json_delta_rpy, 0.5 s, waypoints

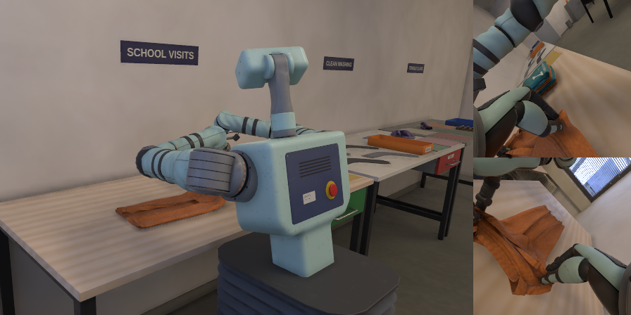R 610 -205 908, -1 -7 -100, 12 99 -7, 0, tips 14 33 106, 19 44 106, 3 41 106. L 454 -200 909, 1 -9 -100, -15 98 -9, 0, tips 10 -29 105, 14 -42 105, 2 -41 106. Base. Camera -558 827 1336, 68 -69 -24, -70 -71 5

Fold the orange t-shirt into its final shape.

{"right": {"position": {"x": 3.7, "y": 47.7, "z": 50.8}, "rotation": {"roll": 0.8, "pitch": -0.3, "yaw": 0.0}, "thumb": {"thumb_x": 0.6, "thumb_y": 24.4, "thumb_z": -8.9}, "index": {"index_x": -2.9, "index_y": -13.9, "index_z": -5.5}, "middle": {"middle_x": 1.1, "middle_y": -6.3, "middle_z": -3.2}}, "left": {"position": {"x": 3.7, "y": 47.3, "z": 50.7}, "rotation": {"roll": -3.4, "pitch": -0.2, "yaw": 0.0}, "thumb": {"thumb_x": 3.9, "thumb_y": -19.3, "thumb_z": -7.0}, "index": {"index_x": 2.1, "index_y": 12.5, "index_z": -4.8}, "middle": {"middle_x": 2.1, "middle_y": 6.8, "middle_z": -3.6}}, "base": {"forward": 0.0, "left": -0.5, "turn_left": -0.1}}
